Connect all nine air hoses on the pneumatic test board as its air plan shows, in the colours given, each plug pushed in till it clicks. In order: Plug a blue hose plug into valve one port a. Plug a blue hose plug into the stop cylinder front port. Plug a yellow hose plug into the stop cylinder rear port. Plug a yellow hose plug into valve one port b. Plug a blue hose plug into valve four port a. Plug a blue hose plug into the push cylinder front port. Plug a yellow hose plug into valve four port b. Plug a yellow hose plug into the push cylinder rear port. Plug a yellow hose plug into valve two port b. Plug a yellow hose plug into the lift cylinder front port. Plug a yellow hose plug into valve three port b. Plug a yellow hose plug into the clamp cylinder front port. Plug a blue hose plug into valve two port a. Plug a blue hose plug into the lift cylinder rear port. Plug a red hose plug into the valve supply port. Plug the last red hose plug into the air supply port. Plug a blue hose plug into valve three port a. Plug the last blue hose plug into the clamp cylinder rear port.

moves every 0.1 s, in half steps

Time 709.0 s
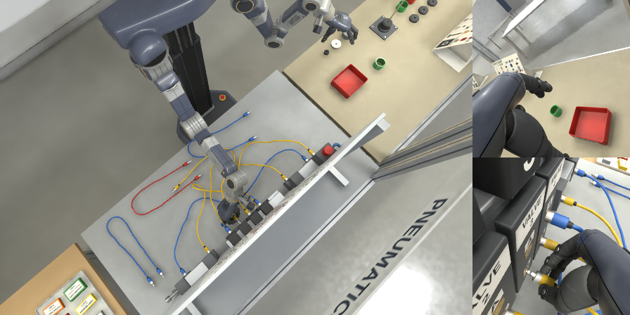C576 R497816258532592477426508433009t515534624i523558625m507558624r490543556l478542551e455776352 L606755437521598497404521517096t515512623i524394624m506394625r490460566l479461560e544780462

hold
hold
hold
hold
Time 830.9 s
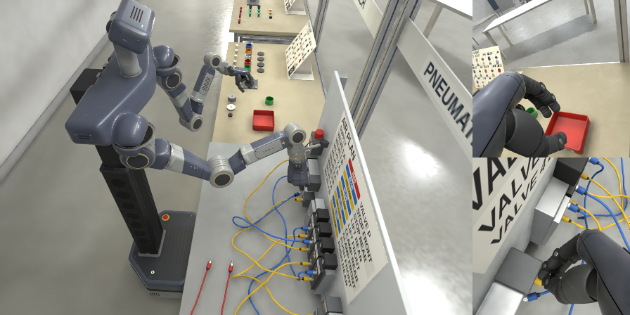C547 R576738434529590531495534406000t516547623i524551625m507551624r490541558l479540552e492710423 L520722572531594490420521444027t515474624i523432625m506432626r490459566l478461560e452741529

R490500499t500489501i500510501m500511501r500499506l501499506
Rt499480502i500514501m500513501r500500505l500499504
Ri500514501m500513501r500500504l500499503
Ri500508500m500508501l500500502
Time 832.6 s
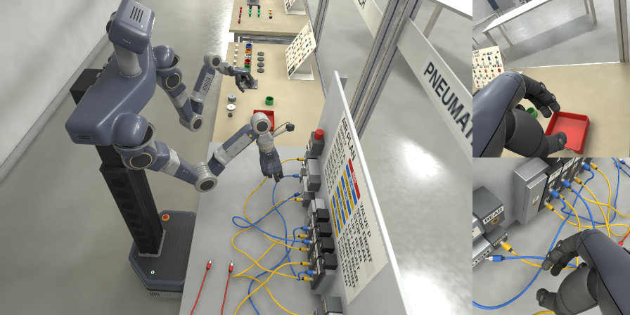C547 R547732443519594530525525406024t515527624i524567626m507567625r491540566l479539560e474727430 L520722572531594490420521444027t515474624i523432625m506432626r490459566l478461560e452741530

R453498521489472500500e461518526
R473498510e480508511
hold
hold
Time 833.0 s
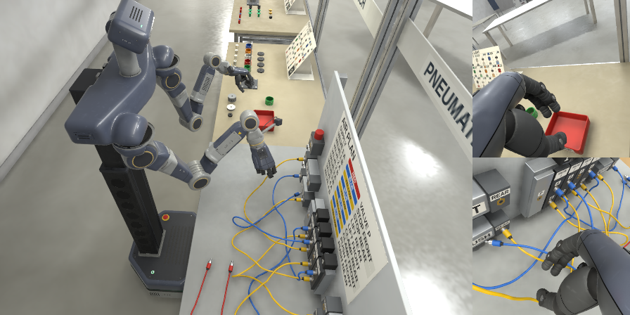C547 R541732446515595527536520409024t515527624i524567626m507567625r491540566l479539560e469729434 L519722572531594490420521444027t515474624i523432625m506432626r490459566l478461560e452741529

hold
hold
R496522476501496496500t500498500i500502500m500502500
R495546451500492492500t500497500i500503500
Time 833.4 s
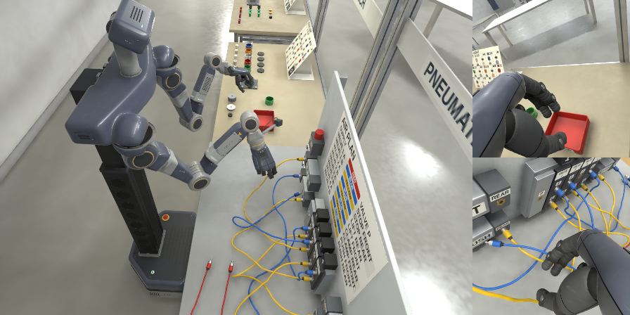C547 R541734444516595528538520410025t515527624i524567626m507567626r491540566l479539560e467731432 L520722573531594490420521444027t515474624i523432625m506432626r490459566l478461560e452741529

R495556439500490492500m500502500
R495554439500490492500
R495554442500490492500
R495554442500492492500
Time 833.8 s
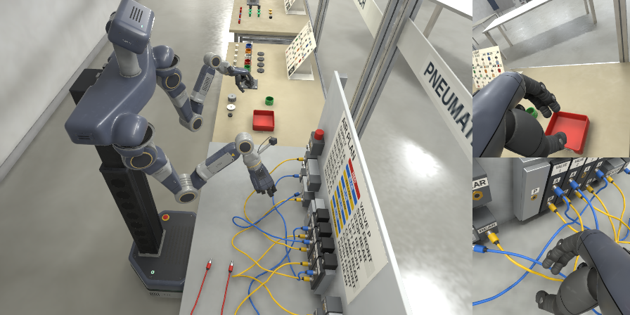C547 R540746432519594529546518413030t515524624i524569626m507569626r491540566l479539560e456739423 L520722572531594490420521444027t515474624i523432625m506432626r490459566l478461560e452741529

R495554442500492492500
R495554442501490490500
R495550448501492490500
R495540456500494492500
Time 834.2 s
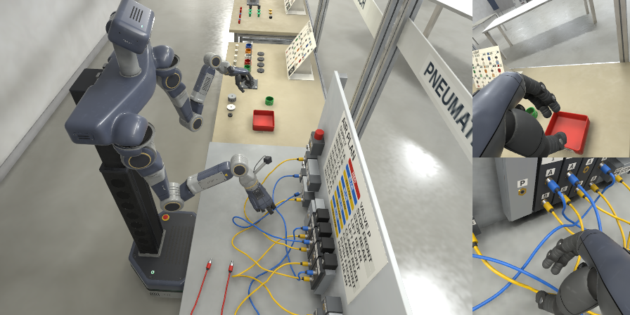C547 R540758420523592531553515416030t515524624i524569626m507569626r491540566l479539560e444743416 L520722572531594490420521444027t515474624i523432625m506432626r490459566l478461560e452741530

R497522475
R499506490
R499500499500500500500
hold
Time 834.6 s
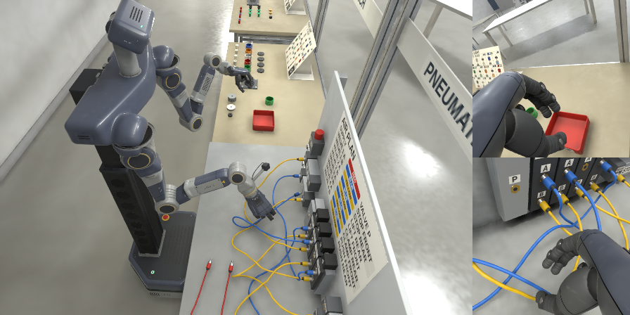C547 R540761416525592531554514417030t515524624i524569626m507569626r491540566l479539560e441744415 L520722572531594490420521444027t515474624i523432625m506432626r490459566l478461560e452741530

R500502500t500505500i500495500m500495500
R506514506i499497499m500497499
R511530511t501512498i499493499m499494498r500501498l500500498
R516538513t500502500i500498500m500498500r499500500l501500500
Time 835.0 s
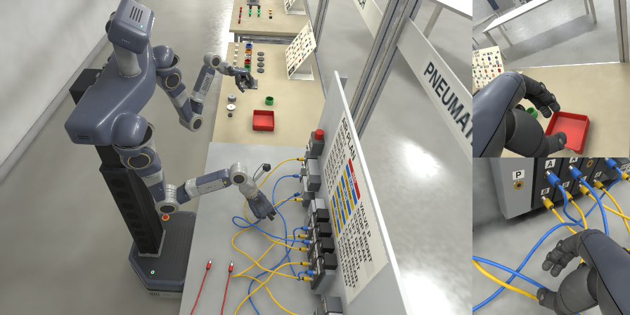C547 R541765418524592531554514417020t515530624i523565625m506565625r491540565l479539559e441744415 L520722572531594490420521444027t515474624i523432625m506432626r490459566l478461560e452741530

R516538513t501509498i500495499m500495499r500500499l500500499
R514532511t500496501i500501500m500502501r500500501l500500501
R511526508m500501501r500500501
R504514504t499495501i500502501m500502501
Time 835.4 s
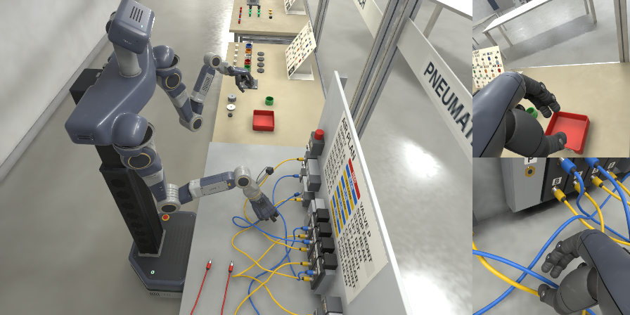C547 R545772420524592531554514417017t515531624i523563625m506564625r490540565l479539559e443744415 L520722572531594490420521444027t515474624i523432625m506432626r490459566l478461560e452741529

hold
hold
hold
hold
Rt500504500i500496500m500495500
